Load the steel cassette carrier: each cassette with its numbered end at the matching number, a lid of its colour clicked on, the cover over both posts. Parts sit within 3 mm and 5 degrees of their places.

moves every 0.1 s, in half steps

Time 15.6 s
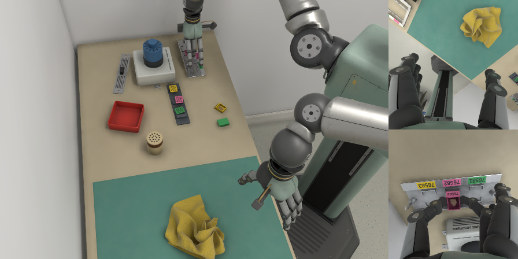C554 R509762538501600495522495403024t500478645i523584642m500520646r477583643e562637520 L555704345501600500425500567126t500576645i523426647m500426647r477426647e627620327

R500510500
R502508500
R502504500
R502502500
hold
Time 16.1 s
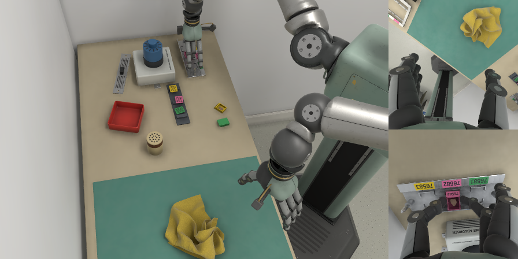C554 R509765538501600495522495403024t500478645i523584642m500520646r477583643e561638521 L555704345501600500425500567126t500576645i523426647m500426647r477426647e627620327

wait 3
R500498500
R500500500
R500504500
R502504500
R506502499
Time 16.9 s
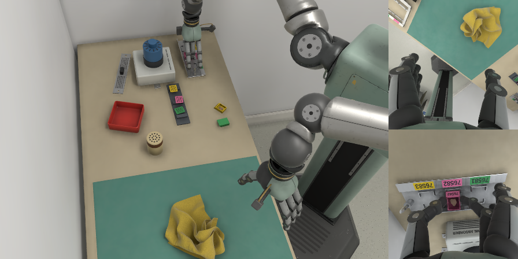C554 R508766538501600495522495403024t500478645i523584642m500520646r477583643e561639521 L555704345501600500425500567126t500576645i523426647m500426647r477426647e627620327

R506502499
R504502499
R502504500
R502508500
R502508500
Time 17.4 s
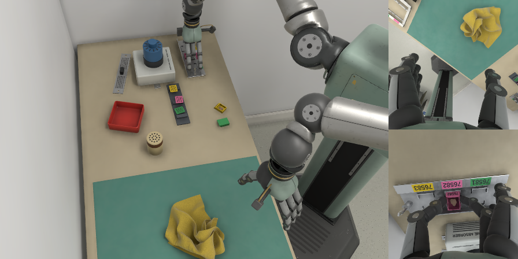C554 R509767538501600495522495403024t500478645i523584642m500520646r477583643e560640521 L555704345501600500425500567126t500576645i523426647m500426647r477426647e627620327

hold
R504498499
hold
hold
R502498500
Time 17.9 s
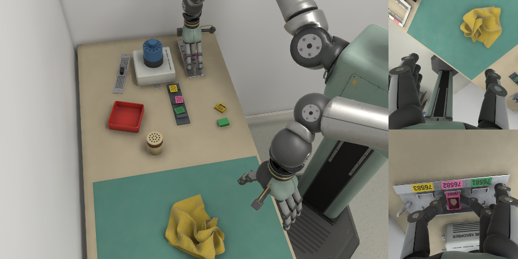C554 R509767538501600495522495403024t500479645i523584642m500520646r477583643e560640521 L555704345501600500425500567126t500576645i523426647m500426647r477426647e627620328

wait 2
Rt500503499m500496499
R502500500t500501500m500499500
Rt500499500m500501500
R504500499
Rt500498500m500501500
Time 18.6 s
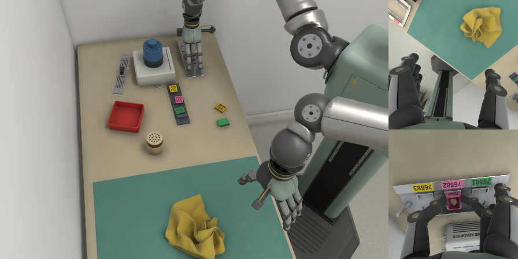C554 R509767538501600495522495403027t500478644i523584642m500522647r477583643e560640521 L555704345501600500425500567126t500576645i523426647m500426647r477426647e627620328

Rt500498500
R502498502t500496500m500502499
R502494502
R502484500t500496501m500501500
R504472497500498500500i500508495m500502500r500509495
R505452495500490502500i500512492r500513492
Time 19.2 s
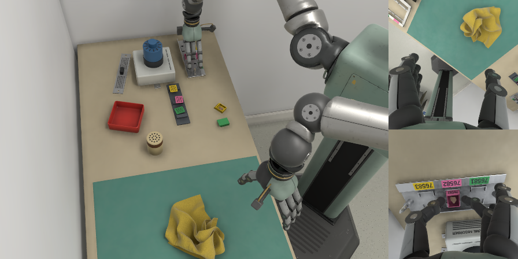C554 R509766538501600495522495403032t500474645i523584642m500524646r477583643e561638520 L554704345501600500425500567126t500576645i523426647m500426647r477426647e627620328

R508434487501482504500i500513491r500514490
R522436458501464504500t500499500i500511492r500511492
R534448430499446504500i500508494r500508494
R538470418497436507500i500505496r500505496
R540486413495430507500
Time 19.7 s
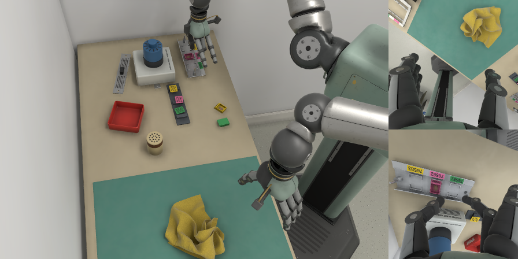C554 R515751524499600495558496419035t500473645i523602630m500525646r477602630e570623515 L555704345501600500425500567126t500576645i523426647m500426647r477426647e627620328

R538496416495426507500i500501499
R538498418495422507500r500502498
R538500418493420505500
R537498418493422505500e498488488
R537498418490422503500i500502498
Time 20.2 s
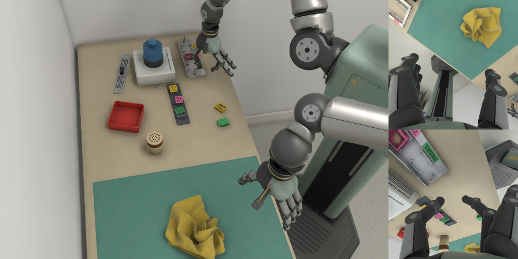C554 R524751501500599488598498479035t500473645i523601631m500525646r477601631e572616509 L555704345501600500425500567126t500576645i523426647m500426647r477426647e627619328

R538500418490422501500
R538502416492426501500
R538506414492428499500
R535516420494438499500
R530530431494450499500
